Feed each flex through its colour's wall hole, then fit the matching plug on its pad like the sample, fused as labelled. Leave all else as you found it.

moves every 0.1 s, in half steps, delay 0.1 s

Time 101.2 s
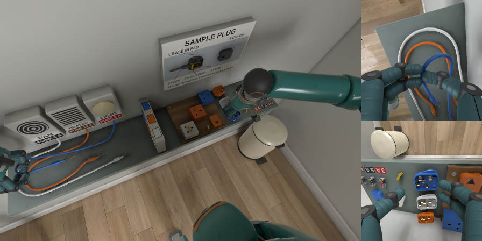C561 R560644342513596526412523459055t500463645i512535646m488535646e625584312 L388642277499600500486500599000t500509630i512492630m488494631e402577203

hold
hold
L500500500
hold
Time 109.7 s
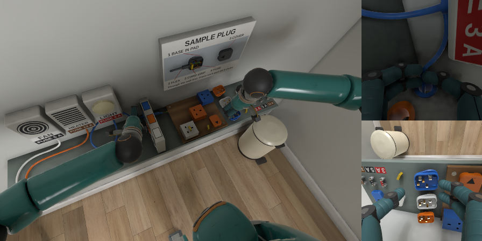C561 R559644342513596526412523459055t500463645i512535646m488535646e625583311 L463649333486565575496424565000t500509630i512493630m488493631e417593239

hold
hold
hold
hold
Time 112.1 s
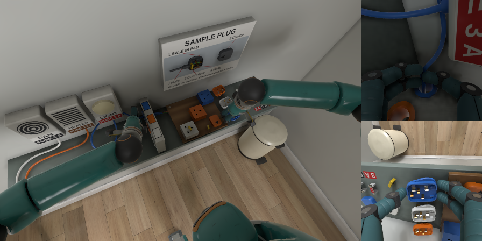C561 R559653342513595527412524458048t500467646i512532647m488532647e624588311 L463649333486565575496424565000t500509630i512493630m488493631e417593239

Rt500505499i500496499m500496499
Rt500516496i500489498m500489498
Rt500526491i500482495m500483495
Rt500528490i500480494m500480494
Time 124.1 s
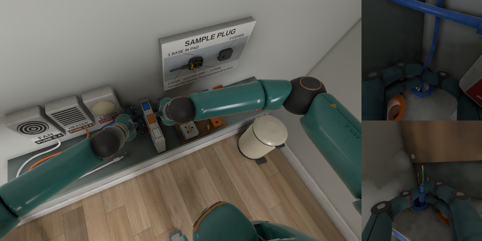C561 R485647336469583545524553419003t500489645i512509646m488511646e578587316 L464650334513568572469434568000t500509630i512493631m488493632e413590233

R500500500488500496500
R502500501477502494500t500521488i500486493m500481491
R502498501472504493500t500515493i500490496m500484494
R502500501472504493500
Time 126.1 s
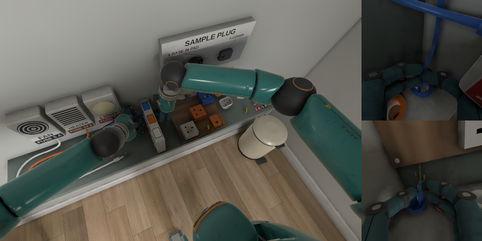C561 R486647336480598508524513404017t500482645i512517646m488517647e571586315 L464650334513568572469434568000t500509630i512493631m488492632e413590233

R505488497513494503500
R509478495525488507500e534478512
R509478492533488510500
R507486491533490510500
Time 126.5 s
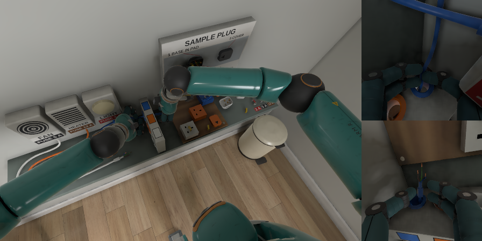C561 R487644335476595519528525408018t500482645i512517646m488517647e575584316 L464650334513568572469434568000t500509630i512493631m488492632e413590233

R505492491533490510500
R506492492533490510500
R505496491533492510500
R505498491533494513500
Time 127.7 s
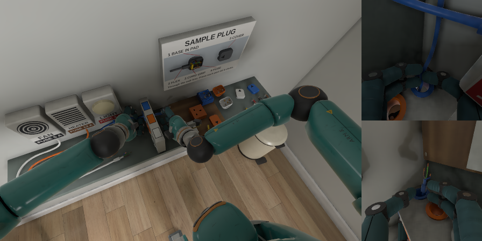C561 R489644331452549573519587454018t500482645i512517646m488517647e584594316 L464650334513568572469434568000t500509630i512493631m488492632e413590233

R502514494536500513500
R501512496531500512500
R501506496519500508500
hold
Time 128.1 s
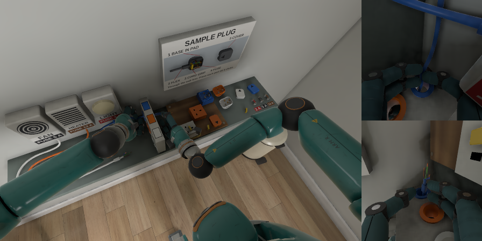C561 R490646330448525582511597477018t500482645i512517646m488517647e582604313 L464650334513568572469434568000t500509630i512493631m488492632e413590233

R500500500502500501500
hold
hold
R494506511496498499500
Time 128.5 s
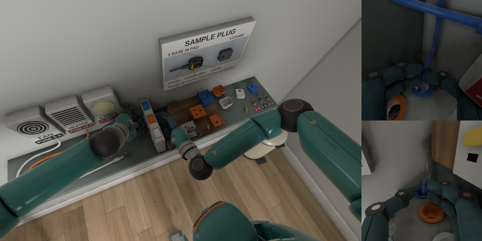C561 R490646330448524582510597478018t500482645i512517646m488517647e582604313 L464650334513568572469434568000t500509630i512493631m488492632e413590233

R488512521
R489510524497498500500
R488508519497498500500
R489504517
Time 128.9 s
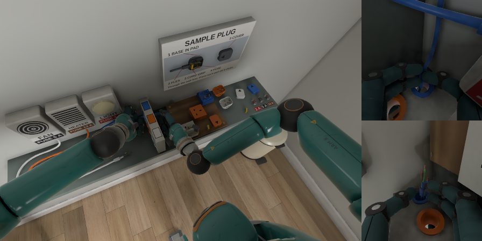C561 R487648334447527581511596475018t500482645i512517646m488517647e582604313 L464650334513568572469434568000t500509630i512493631m488492632e413590233

R492504514
R495504509
hold
R500500500
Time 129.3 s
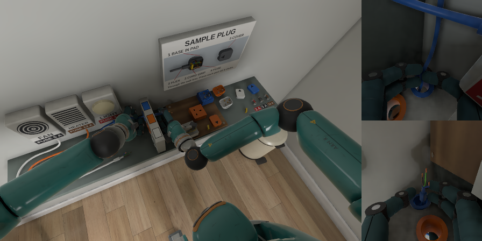C561 R486649336447527580511596475018t500482645i512517646m488517647e582604313 L464650334513568572469434568000t500509630i512493631m488492632e413590233

Rt500503500i500497500m500496500
Rt500504500i500496500m500495500
Rm500495500
Rt500504501i500496501m500495500
Rt500499500i500496500m500499499
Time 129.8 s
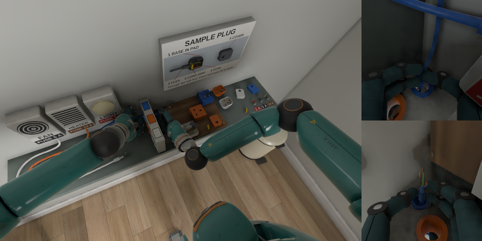C561 R486649336447527580511596475011t500485645i512514646m488513647e582604313 L464650334513568572469434568000t500509630i512493631m488492632e413590233

Rt500499500i500495500m500500499
Ri500494500
hold
Ri500495500
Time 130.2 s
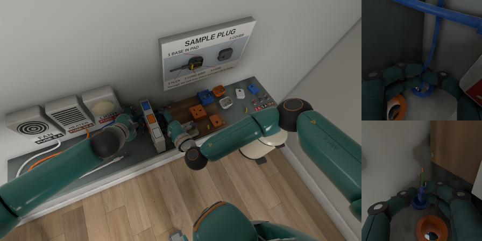C561 R486649336447527580511596475010t500484646i512509647m488513646e582604313 L464650334513568572469434568000t500509630i512493631m488492632e413590233

Rt500506498i500497498m500496499
Rt500516493i500490495m500489496
Rt500524488i500484491m500482492
Rt500524487i500483491m500481491
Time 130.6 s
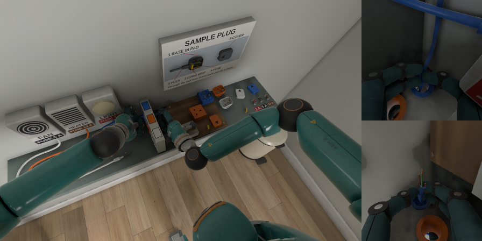C561 R486649336447527580511596475005t500487645i512506646m488512646e582604313 L464650334513568572469434568000t500509630i512493631m488492632e413590233

Rt500519490i500487493m500480490
Rt500516492i500488494
Rt500511495i500492496m500483493
Rt500509496i500494497m500485494
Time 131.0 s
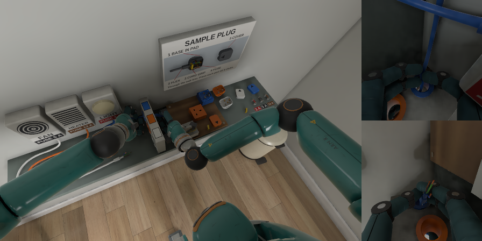C561 R486649336447527580511596475000t500493642i512500643m488511645e582604313 L464650334513568572469434568000t500509630i512493631m488492632e413590233

Ri500495498m500494499
Rt500504498i500497499m500499500
hold
Rt500493503i500504503m500506503
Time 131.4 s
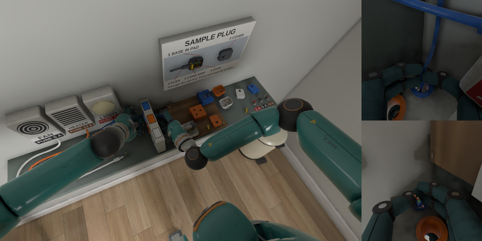C561 R486649336447527580511596475000t500495642i512500644m488503644e582604313 L464650334513568572469434568000t500509630i512493631m488492632e413590233

Ri500508503
Rt500496502i500507502m500503502
Rt500498500i500506500m500502500
Rt500498500i500505500m500503500
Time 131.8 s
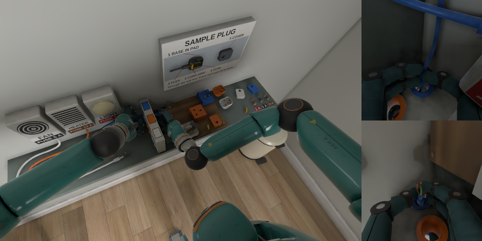C561 R486649336447527580511596475002t500489645i512507646m488508646e582604313 L464650334513568572469434568000t500509630i512493631m488492632e413590233

Rt500496500i500505500m500504500
Rt500492500i500508500m500508500
Rt500493500i500507500m500507500
Ri500506500
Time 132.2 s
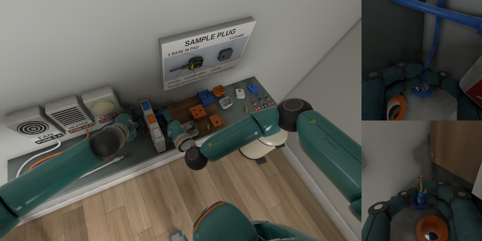C561 R486649336447527580511596475010t500485645i512512646m488512646e582604313 L464650334513568572469434568000t500509630i512493631m488492632e413590233

Rt500499501
hold
R502498497
R507496488
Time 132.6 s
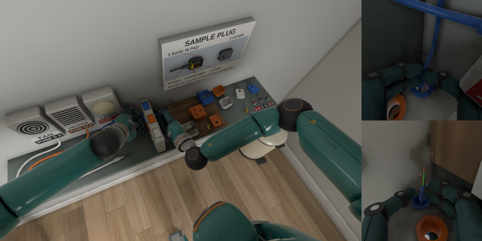C561 R486649336447527580511596475020t500481645i512518646m488517646e582604313 L464650334513568572469434568000t500509630i512493631m488492632e413590233

R512494481e503494502
R515494478
R511494483
hold
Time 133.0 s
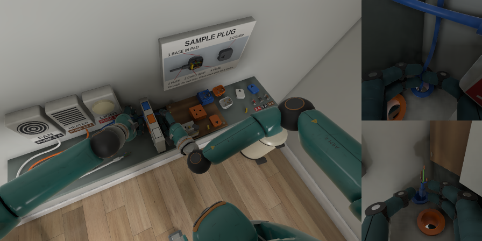C561 R488648332447527580511596475019t500481646i512518646m488517646e583603313 L464650334513568572469434568000t500509630i512493631m488492632e413590233

hold
hold
R500498500506500502500t500503499i500499500m500499500 L501498498494496498500
R498496499513502506500t500508498i500495499m500496499 L502494497489490494500
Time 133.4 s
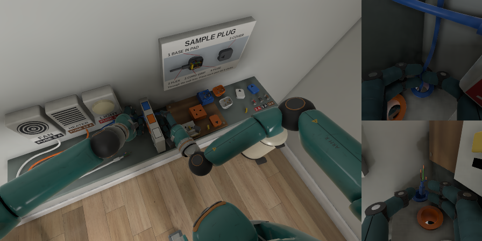C561 R489648332447527580511596475019t500481646i512518646m488517646e583603313 L464650334513568572469434568000t500509630i512493631m488492632e413590233

R498496499516502505500t500501500i500499500m500500501 L501494496487488494500
R497496498513500506500t500498501 L502494494487490494500
R498496499509500505500t500496501 L501494496487490494500
L501494496488490493500
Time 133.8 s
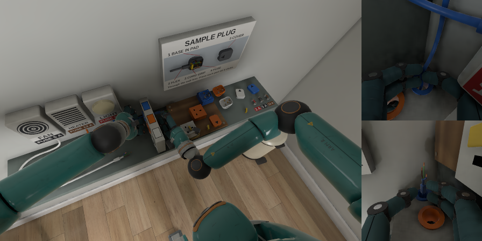C561 R488647332447517583507599485015t500484645i512516646m488516647e581605312 L464649332511574566461442571000t500509630i512493631m488492632e414588235

L500496497492494497500
L500498500
hold
hold
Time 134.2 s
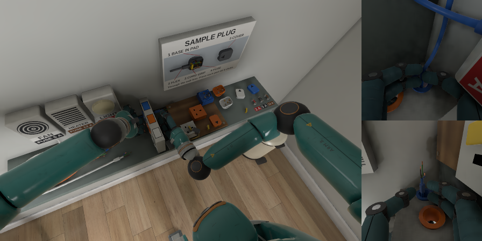C561 R488646331447515583506599486018t500482645i512516646m488517647e581606312 L464648332510577562456447573000t500509630i512493631m488492632e414587236

R494504513506500492500 L500500500
R489506524513498487500
R485504526510498490500
R487502523
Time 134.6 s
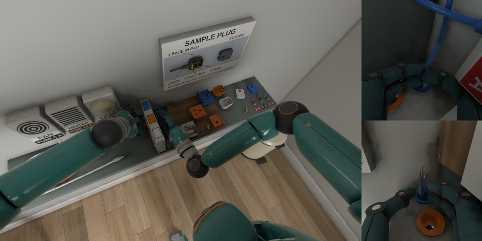C561 R487647334447514584511599491018t500482645i512516646m488517647e580605312 L464648332510577562456447573000t500509630i512493631m488492632e414587236

R492502514
hold
hold
Rt500504500i500497501m500495500
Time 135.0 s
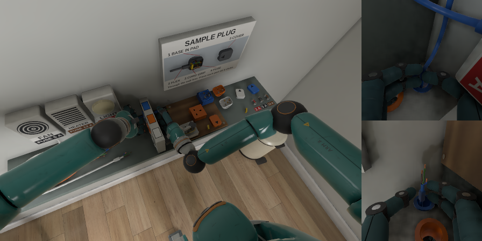C561 R485648337447513584513599492018t500482645i512516646m488517647e578605312 L464648332510577562456447573000t500509630i512493631m488492632e414587236

Rt500505500i500496501m500494500
Rt500505500m500494499
Rt500505500i500494500m500494500
Rt500505500i500494500m500499500
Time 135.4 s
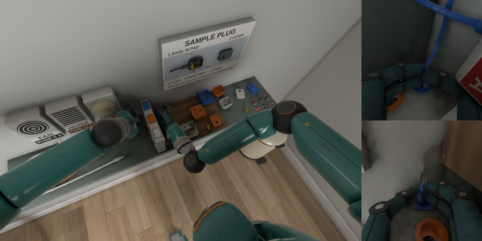C561 R485648337447513584513599492009t500486646i512513647m488512647e578605312 L464648332510577562456447573000t500509630i512493631m488492632e414587236

Rt500500499i500494500
Rt500502499i500498499m500497499
Rt500511495i500492496m500489496
Rt500522489i500486492m500482492
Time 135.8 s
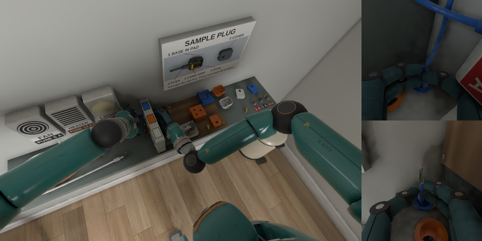C561 R485648337447513584513599492007t500487646i512509647m488511647e578605312 L464648332510577562456447573000t500509630i512493631m488492632e414587236

Rt500527485i500481490m500479490
hold
hold
hold
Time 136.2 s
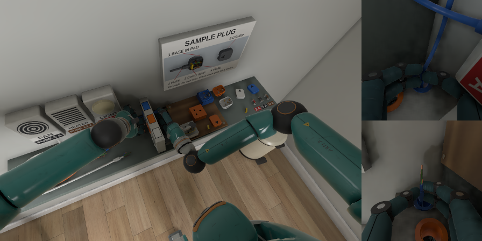C561 R485648337447513584513599492002t500489645i512508646m488509646e578605312 L464648332510577562456447573000t500509630i512493631m488492632e414587236

hold
Lt500498499i500500499m500503498
Lt500503500i500496500m500498499
Lt500508500i500492500m500493499
Lt500509500i500491500m500491499
Lt500508499
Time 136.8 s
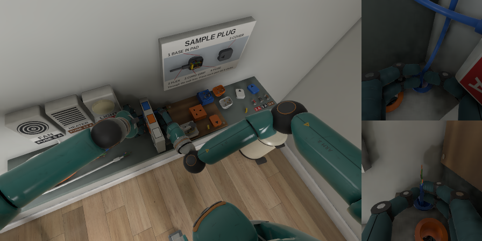C561 R485648337447513584513599492002t500489645i512508646m488509646e578605312 L464648332510577562456447573011t500515630i512487630m488488631e414587236

Lt500505499
hold
hold
L501494493502500507500
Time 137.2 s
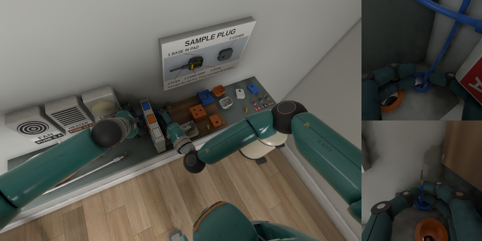C561 R485648337447513584513599492002t500489645i512508646m488509646e578605312 L464648332510577562456447573020t500520629i512483630m488483631e414587236

L501482483504498521500
L506462467506498525500t500499500
R502500501 L511444450505500517500e487464484
L514432437502500507500t500498500e481454475
